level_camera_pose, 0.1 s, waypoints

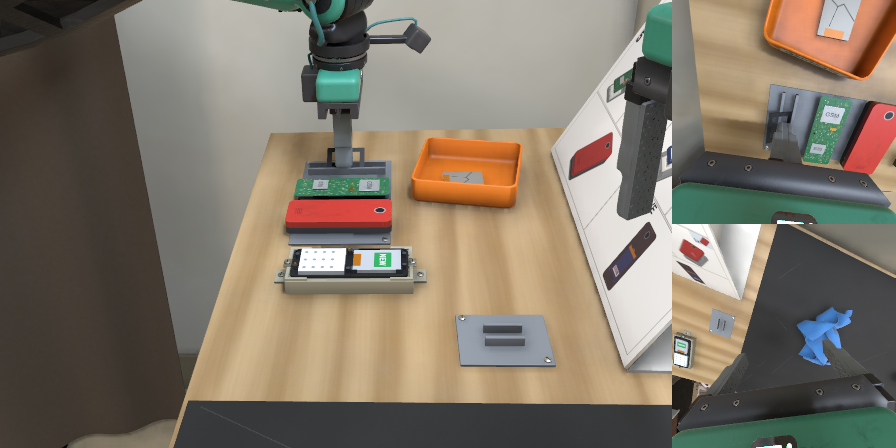R 198 238 369, 0 100 0, 47 0 -88, 110. L -11 429 895, 0 100 1, -8 1 -100, 0. Camera 452, -2 51 86, 100 5 0
R550560342500600500547500412110 L497607474500600501492501400000

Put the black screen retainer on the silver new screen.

L498607474500600500493500400000
